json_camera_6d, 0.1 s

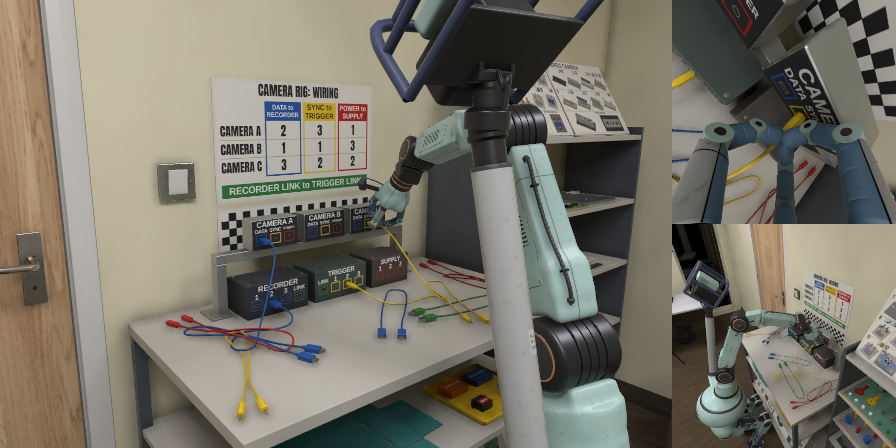R 109 2 1386, -36 69 63, 46 -46 76, 1, tips 0 -9 133, 5 4 129, -8 7 133. Base. Camera 1296, 0 -98 -20
{"arm": {"position": [0.109, 0.002, 1.386], "rotation": [-0.809, -0.567, 0.155, 0.465, -0.456, 0.759], "gripper": 0.001, "thumb": [0.000, -0.009, 0.133], "index": [0.005, 0.004, 0.129], "middle": [-0.008, 0.007, 0.133]}, "base": [0.000, 0.000, 0.000]}

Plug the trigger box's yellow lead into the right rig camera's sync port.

{"arm": {"position": [0.111, 0.002, 1.384], "rotation": [-0.810, -0.566, 0.156, 0.464, -0.456, 0.760], "gripper": 0.009, "thumb": [0.000, -0.015, 0.132], "index": [0.012, 0.007, 0.132], "middle": [-0.012, 0.007, 0.132]}, "base": [0.000, 0.000, 0.000]}
